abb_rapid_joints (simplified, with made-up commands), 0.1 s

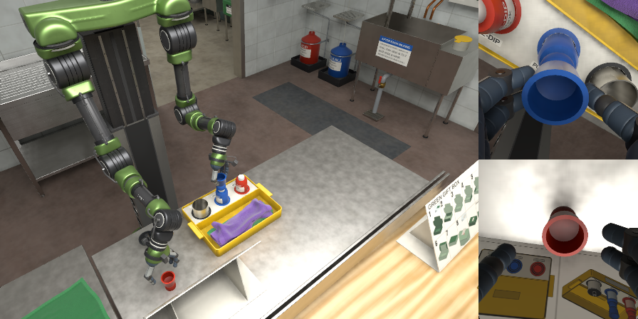R joints -6 24 67 -40 -84 -97, 625 -236 107, 0 0 -100, -25 97 0, 77, tips 0 -48 146, 12 47 147, -12 47 147. L joints -1 -9 121 33 -90 127, 425 158 188, -2 1 -100, 49 -87 -2, 39, tips 0 27 145, 12 -28 146, -12 -29 147. Torso joints 816. Base. Camera 1345 -388 1216, -62 44 -65, 60 80 -3
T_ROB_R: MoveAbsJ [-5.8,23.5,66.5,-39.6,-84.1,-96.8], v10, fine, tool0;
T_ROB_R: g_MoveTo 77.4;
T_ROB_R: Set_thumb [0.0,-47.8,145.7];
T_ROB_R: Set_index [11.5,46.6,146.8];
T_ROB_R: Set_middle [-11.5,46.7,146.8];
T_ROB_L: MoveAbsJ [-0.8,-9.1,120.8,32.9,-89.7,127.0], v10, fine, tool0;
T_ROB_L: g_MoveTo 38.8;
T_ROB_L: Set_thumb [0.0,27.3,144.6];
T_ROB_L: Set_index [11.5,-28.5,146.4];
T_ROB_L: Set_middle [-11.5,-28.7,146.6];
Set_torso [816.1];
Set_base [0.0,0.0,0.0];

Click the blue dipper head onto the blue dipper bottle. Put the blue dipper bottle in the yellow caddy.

T_ROB_R: MoveAbsJ [-5.8,23.4,66.8,-39.6,-84.2,-96.8], v20, fine, tool0;
T_ROB_R: g_MoveTo 77.8;
T_ROB_R: Set_thumb [0.0,-48.5,145.7];
T_ROB_R: Set_index [11.5,46.8,146.8];
T_ROB_R: Set_middle [-11.5,47.3,146.8];
T_ROB_L: MoveAbsJ [-0.8,-9.4,118.6,32.6,-87.8,125.6], v100, fine, tool0;
T_ROB_L: g_MoveTo 23.7;
T_ROB_L: Set_thumb [0.0,1.0,135.4];
T_ROB_L: Set_index [11.5,-3.0,137.7];
T_ROB_L: Set_middle [-11.5,-3.3,137.8];
